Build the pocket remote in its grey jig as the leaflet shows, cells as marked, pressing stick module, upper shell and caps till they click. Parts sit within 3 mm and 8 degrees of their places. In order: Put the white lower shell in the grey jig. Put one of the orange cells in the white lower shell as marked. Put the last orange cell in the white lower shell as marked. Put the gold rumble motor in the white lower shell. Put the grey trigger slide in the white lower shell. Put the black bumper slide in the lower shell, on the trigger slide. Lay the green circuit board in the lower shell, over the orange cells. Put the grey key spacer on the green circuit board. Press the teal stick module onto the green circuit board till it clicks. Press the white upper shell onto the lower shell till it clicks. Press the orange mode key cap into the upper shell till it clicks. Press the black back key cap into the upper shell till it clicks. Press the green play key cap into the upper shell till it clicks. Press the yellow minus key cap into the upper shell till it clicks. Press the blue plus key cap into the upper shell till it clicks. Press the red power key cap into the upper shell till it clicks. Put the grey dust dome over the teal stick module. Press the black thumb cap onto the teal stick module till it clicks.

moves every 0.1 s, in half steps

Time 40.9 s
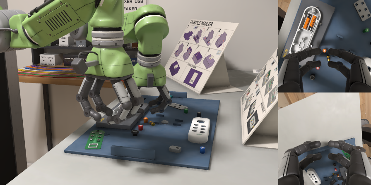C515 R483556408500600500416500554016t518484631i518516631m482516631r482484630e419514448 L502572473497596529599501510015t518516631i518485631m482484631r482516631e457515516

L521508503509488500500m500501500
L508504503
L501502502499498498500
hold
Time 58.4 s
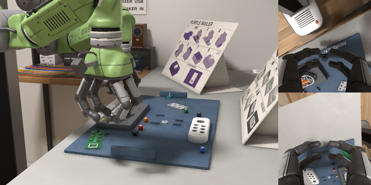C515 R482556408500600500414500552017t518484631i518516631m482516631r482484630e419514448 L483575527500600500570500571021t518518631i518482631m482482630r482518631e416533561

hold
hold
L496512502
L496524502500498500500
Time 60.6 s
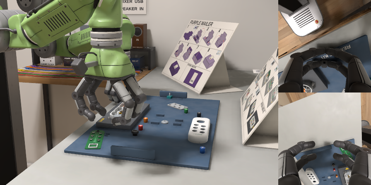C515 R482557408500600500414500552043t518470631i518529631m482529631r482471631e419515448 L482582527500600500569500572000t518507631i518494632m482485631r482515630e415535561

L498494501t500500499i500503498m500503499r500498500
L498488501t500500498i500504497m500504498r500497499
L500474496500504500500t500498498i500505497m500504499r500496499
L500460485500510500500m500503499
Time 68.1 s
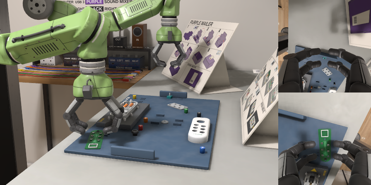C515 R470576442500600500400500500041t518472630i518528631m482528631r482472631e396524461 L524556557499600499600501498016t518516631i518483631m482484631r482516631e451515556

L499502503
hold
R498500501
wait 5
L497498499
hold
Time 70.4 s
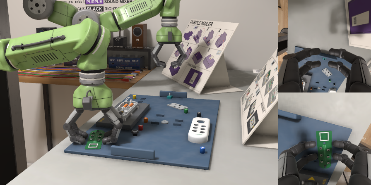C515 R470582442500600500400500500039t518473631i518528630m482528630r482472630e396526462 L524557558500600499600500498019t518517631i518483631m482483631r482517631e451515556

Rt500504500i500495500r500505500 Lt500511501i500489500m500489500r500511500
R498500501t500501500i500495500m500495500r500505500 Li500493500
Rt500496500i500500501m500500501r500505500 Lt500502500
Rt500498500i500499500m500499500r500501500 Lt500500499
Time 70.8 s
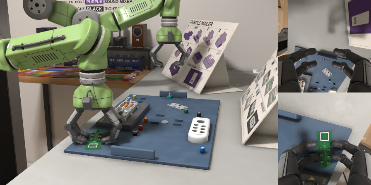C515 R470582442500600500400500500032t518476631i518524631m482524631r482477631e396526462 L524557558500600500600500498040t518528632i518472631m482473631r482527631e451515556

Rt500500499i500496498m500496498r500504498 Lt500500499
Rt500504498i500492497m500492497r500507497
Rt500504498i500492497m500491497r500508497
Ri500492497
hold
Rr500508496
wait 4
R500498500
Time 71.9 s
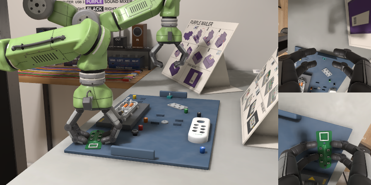C515 R470582442500600500400500500031t518476630i518523630m482523630r482477630e396526462 L524557558500600500600500498040t518528631i518472631m482472631r482528631e451515556

R500494500
R499480503
R502464508
R509452529500504500500
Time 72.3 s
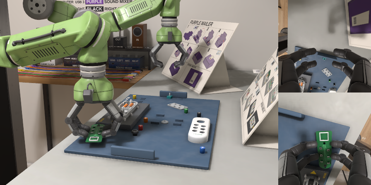C515 R471577444500600500400500501031t518476630i518523630m482523630r482477630e396525461 L525557558500600500600500498040t518528631i518472631m482472631r482528631e451515556

R520444557500510500500
R528446580501514502500
R531458591501516502500
R534474597502516499500
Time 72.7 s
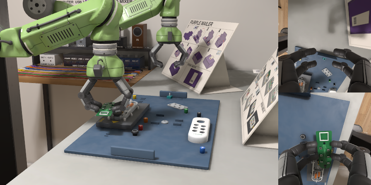C515 R477567461500600499401500511031t518476630i518523630m482523630r482477630e401522461 L524557558500600500600500498040t518528631i518472631m482472631r482528631e451515556

R535490598502516499500
R534502597502516499500
R531510591502516499500
R525512577502514499500
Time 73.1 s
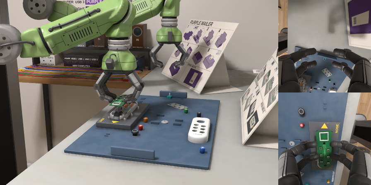C515 R484568481500600499403500523031t518476630i518523630m482523630r482477630e411524463 L525557558500600500600500498040t518528631i518472631m482472631r482528631e451515556

R518514553502510499500
R510514531 L497498499
R503510512502502499500
R499504503
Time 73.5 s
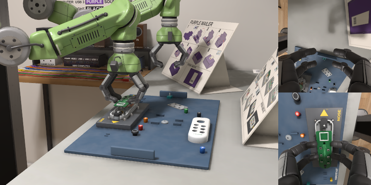C515 R486570487500600499403500526031t518476630i518523630m482523630r482477630e415525466 L525557558500600499600500498040t518528631i518472631m482472631r482528631e451515556

hold
R497500499502500499500
hold
hold
R500498500
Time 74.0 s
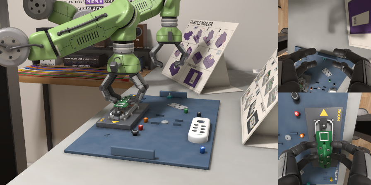C515 R486571487500600500404500526031t518476630i518523630m482523630r482477630e414526465 L525557558500600499600500498040t518528631i518472631m482472631r482528631e451515556

hold
hold
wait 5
R496506497500502500500
R496514497
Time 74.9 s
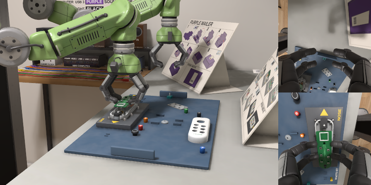C515 R486571487500600500404500526031t518476630i518523630m482523630r482477630e415526466 L525557558500600499600500498040t518528631i518472631m482472631r482528631e451515556

R496516497
R497514499
R497510499
R497506499
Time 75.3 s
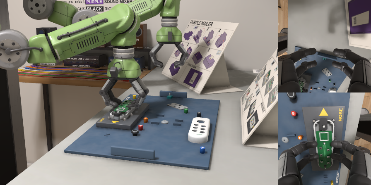C515 R486574487500600500404500527031t518476630i518523630m482523630r482477630e414527465 L525557558500600499600500498040t518528631i518472631m482472631r482528631e451515556

R498502501
hold
hold
R497502499
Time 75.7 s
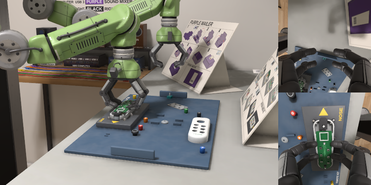C515 R486574487500600500404500527031t518476630i518523630m482523630r482477630e414528465 L524557558500600499600500498040t518528631i518472631m482472631r482528631e451515556

hold
Rt500503499i500495498m500494498r500507498 L498498496500498500500t500499500i500501500m500501500r500499500
R497500499t500501499i500498499m500498499r500502499 L500498485500492500500
Rt500499500i500501500m500501500r500499500 L502500466500486500500t500499500
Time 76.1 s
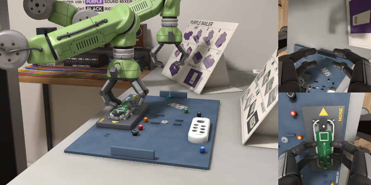C515 R486574487500600500404500527031t518476630i518523630m482523630r482477630e414528465 L525557556500600499600500501039t518527631i518473631m482473631r482527631e451516556

R497498499t500498500e500502500 L503508441502476499500e504502485
R497496499t500498500i500502500m500502500r500498500e501496502 L505518421502466499500
R498488501i500503500m500503500e503490501 L505524412500462500500
R498480496r500498500 L505530412499462498500
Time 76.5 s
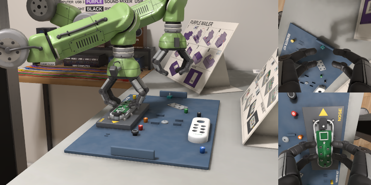C515 R486573487500600500404500527035t518474630i518525630m482525630r482475630e414527465 L526561539499600501596500527038t518527631i518473631m482473631r482527631e453518552

R498474481500502500500 L506536413499462498500
R497470460500504500500 L506538413497462499500
R494468430500506500500 L505540416497464499500
R493468404498508501500 L503542421500466500500
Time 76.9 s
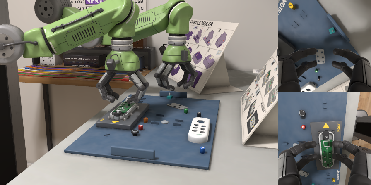C515 R486566476500600500405500530036t518474630i518526630m482526630r482474630e412524463 L528570520499600500585500552038t518527631i518473631m482473631r482527631e457524546

R492470393498510501500 L503536439499474498500
R493474391498510501500 L502528462499484498500
R493476391498508501500 L500516482497492499500
R493478391498508501500 L497508495
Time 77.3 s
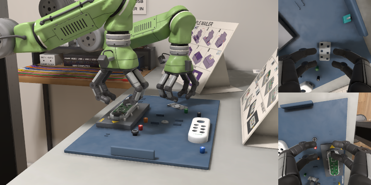C515 R484561452500600501407500537036t518474630i518526630m482526630r482474630e411520460 L529576513499600500579500561038t518527631i518473631m482473631r482527631e459527542

R491478391497510499500 L498502501
R493480391497510499500
R492482389498510501500
R492484389498508501500
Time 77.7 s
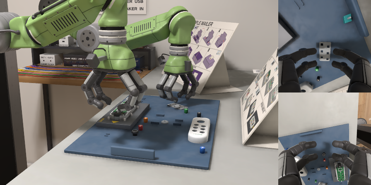C515 R483557431500600501410500543036t518474630i518526630m482526630r482474630e413516456 L528576513500600500579500561038t518527631i518473631m482473631r482527631e459527542

R494488397497508499500
R494492408497508499500
R496496429498506501500
R496500453498504501500
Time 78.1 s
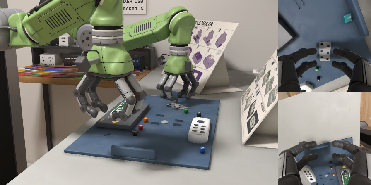C515 R482556410500600501412499548036t518474630i518526630m482526630r482474630e418514449 L529576513500600500579500561038t518527631i518473631m482473631r482527631e459527542

R497502475
R498502490
hold
hold
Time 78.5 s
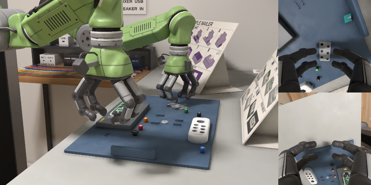C515 R482556408500600500412500548036t518474630i518526630m482526630r482474630e419514448 L529576513500600500579500561038t518527631i518473631m482473631r482527631e459527542

hold
hold
R498500501t500499503i500502503m500502503r500498503
Rt500489511i500512511m500512511r500488511
Rt500476515i500529516m500529516r500471516
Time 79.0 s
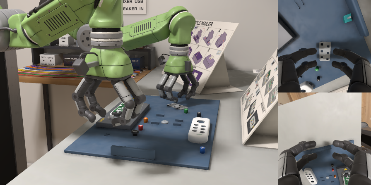C515 R482557408500600500412500548039t518473632i518528632m482528632r482472632e419514448 L529576513500600500579500561038t518527631i518473631m482473631r482527631e459527542

Rt500460513i500535513m500535513r500465513
Rt500468506i500530506m500529506r500470506
Rt500480500i500520500m500520500r500480500
Rt500492499
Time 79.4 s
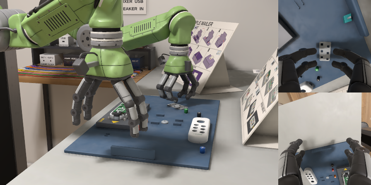C515 R482557408500600500412500548124t518430647i518570648m482570648r482430648e419514448 L529576513500600500579500561038t518527631i518473631m482473631r482527631e459527542

Rt500496499
hold
L499506503
L499518503
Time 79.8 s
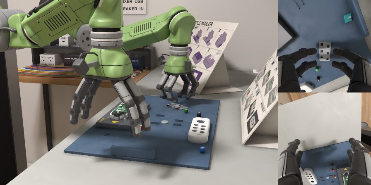C515 R482557408500600500412500548126t518426646i518574647m482574647r482426647e419514448 L529577513500600500579500561038t518527631i518473631m482473631r482527631e459527542

L497526504
L497526504
L498520501
L498510501
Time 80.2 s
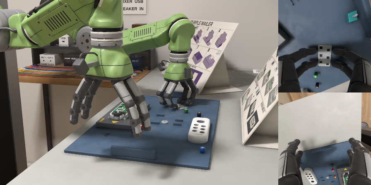C515 R482557408500600500412500548126t518426646i518574647m482574647r482426647e419514448 L528582513500600500579500561038t518527631i518473631m482473631r482527631e458529542

L498504501
hold
hold
Rt500506500i500495500m500494500r500505500 Lt500495500i500505500m500505500r500495500
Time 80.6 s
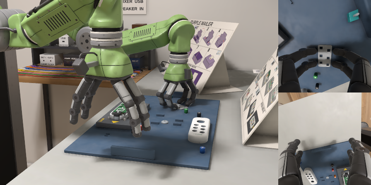C515 R482557408500600500412500548126t518426646i518574647m482574647r482426647e419514448 L529582513500600500579500561038t518527631i518473631m482473631r482527630e458529542

Rt500512500i500489500m500489500r500511500 L498502501502500499500t500490500
Rt500512500i500489500m500489500r500511500 Lt500494500i500505500m500505500r500495500
Rt500509499i500490499m500490499r500510499 L496500502t500501500i500505500m500505500r500495500
Rt500506500i500490500m500489500r500510500 Lt500504499i500501500m500499500r500495500
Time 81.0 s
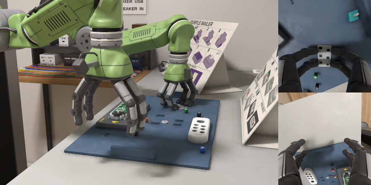C515 R482557408500600500412500548102t518441646i518559647m482559647r482441647e419514448 L528582513500600501579499561029t518522631i518478631m482478631r482522631e458529542

Rt500505500i500489500m500489500r500511500 Lt500501499i500502499m500502499r500498499
Rt500505500i500488500m500488500r500512500 Lt500498499i500505498m500505498r500495498
Rt500506500i500489500m500489500r500511500 Lt500497499i500505498m500506498
Rt500507500i500496500m500496500r500504500 Lr500495498
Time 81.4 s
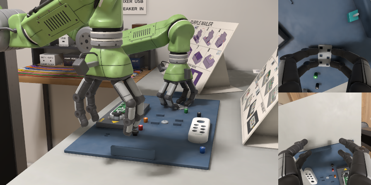C515 R482557408500600500412500548082t518448646i518546647m482545647r482454647e419514448 L528582513500600500579499561028t518523630i518478630m482478630r482521630e458529542

Rt500508500i500495500m500495500r500505500
Rt500509500 Lt500498499i500505498m500507498r500493498
Rt500499501i500496500m500495500r500504500 Lt500497499i500506497m500507497r500493497
Rt500502500i500489499m500489499r500511499 Li500507497m500508497r500492497
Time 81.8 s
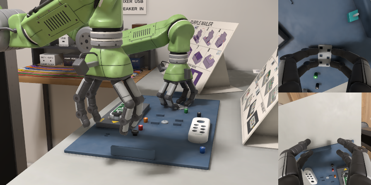C515 R482557408500600500412500548071t518455647i518542647m482542647r482458647e419514448 L528582513500600500579499561028t518523630i518478630m482478630r482521630e458529542

Rt500503500i500499500m500499500r500501500 Lt500496498r500491496
hold
Rm500505500
Rt500501500
hold
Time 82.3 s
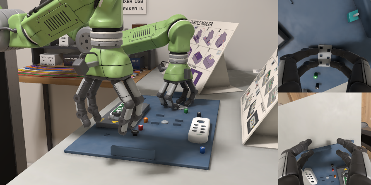C515 R482557408500600500412500548067t518458647i518541647m482541646r482459647e419514448 L528582513500600500579499561028t518522630i518478630m482478630r482521630e458529542

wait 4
L499500503
L499494503
L493484499500502500500
L484470494500508500500
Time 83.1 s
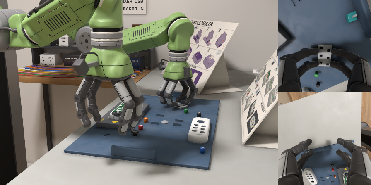C515 R482557408500600500412500548067t518458647i518541647m482542646r482459647e419514448 L528580513500600500580500560028t518522630i518478630m482478630r482521630e457529542

L464464484500522500500
R498498501 L442462470500538500500
L425464462500546500500
L420468460501550502500
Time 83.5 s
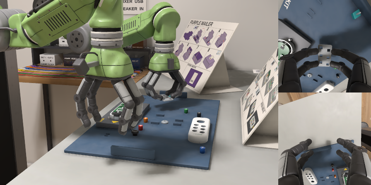C515 R482557408500600500412500548067t518458647i518541647m482542646r482459647e419514448 L515572506501600500594499535028t518522630i518478630m482478630r482521630e450528543

L419474458501552502500
L419478458499554503500
L417484459499554503500
L417494459501554502500
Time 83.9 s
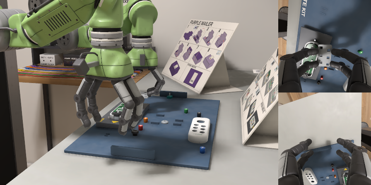C515 R482557408500600500412500548067t518458647i518541647m482542646r482459647e419514448 L500568498501600500600499501028t518522630i518478630m482478630r482521630e441526544

L428504465501546502500
L449510475499534503500
L469512486498520501500e489500505
L486510493498508501500e495498503
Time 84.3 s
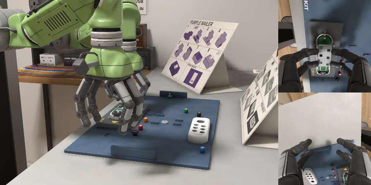C515 R482557408500600500412500548067t518458647i518541647m482542646r482459647e419514448 L488570492501600500597499474028t518522630i518478630m482478630r482521630e436526545

L495506498
hold
L498498501500502500500
hold
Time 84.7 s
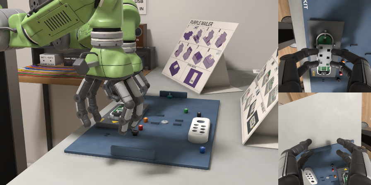C515 R482557408500600500412500548067t518458647i518541647m482542646r482459647e419514448 L488571492500600500596500473028t518522630i518478630m482478630r482521630e436526546

L497500504500500500500
L499500503
hold
hold
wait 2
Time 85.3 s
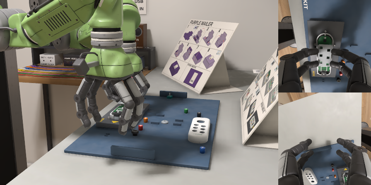C515 R482557408500600500412500548067t518458647i518541647m482542646r482459647e419514448 L488571492500600500596500474028t518522630i518478630m482478630r482521630e436526546

hold
hold
L499498503
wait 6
L497506504500498500500
L497512504
L499512503
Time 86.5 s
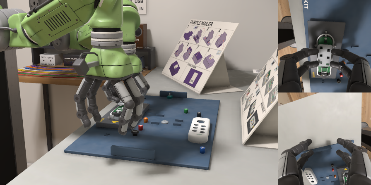C515 R482557408500600500412500548067t518458647i518541647m482542646r482459647e419514448 L488572492500600500597500475028t518522630i518478630m482478630r482521630e435527546

L498510501
L498508501
L499510503
hold
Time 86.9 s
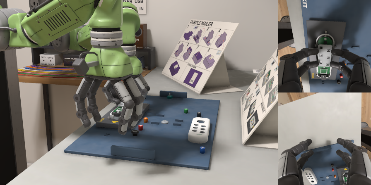C515 R482557408500600500412500548067t518458647i518541647m482542646r482459647e419514448 L488573492500600500597500475028t518522630i518478630m482478630r482521630e435527546

hold
L498504501
L497498504
L499494503
